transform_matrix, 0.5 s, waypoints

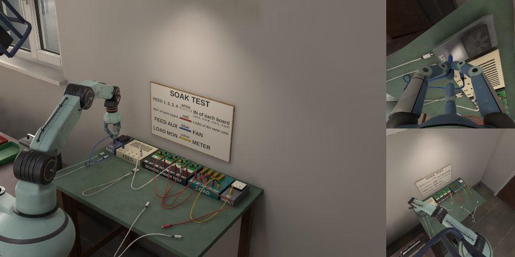R 601 247 95, 1 0 -100, 50 -86 1, 2, tips 0 -7 146, 7 5 147, -11 5 148. Base. Camera -757 -1201 1131, 74 51 -45, 58 -81 3
matrix: 0.865 0.502 0.007 0.601 0.502 -0.865 -0.003 0.247 0.004 0.006 -1.000 0.095; gripper: 0.002; thumb: 0.000 -0.007 0.146; index: 0.007 0.005 0.147; middle: -0.011 0.005 0.148
base: 0.000 0.000 0.000

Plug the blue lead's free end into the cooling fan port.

matrix: 0.865 0.502 0.007 0.604 0.502 -0.865 -0.003 0.253 0.004 0.006 -1.000 0.093; gripper: 0.000; thumb: 0.000 -0.006 0.146; index: 0.005 0.003 0.146; middle: -0.005 0.003 0.146
